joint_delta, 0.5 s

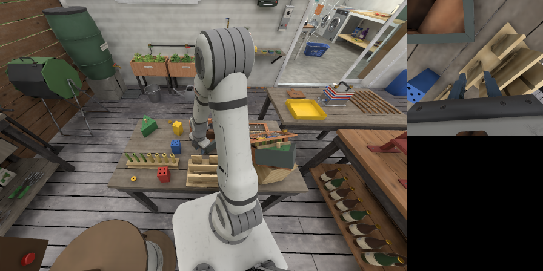R joints -3 24 134 0 22 63, 431 17 130, 1 0 -100, -87 -50 -1, 36. Torso joints 562. Base. Head -17 50. Camera -2 127 789, 62 -19 -76, -29 -96 0

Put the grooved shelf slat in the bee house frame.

R468480548500476752500 B500500500
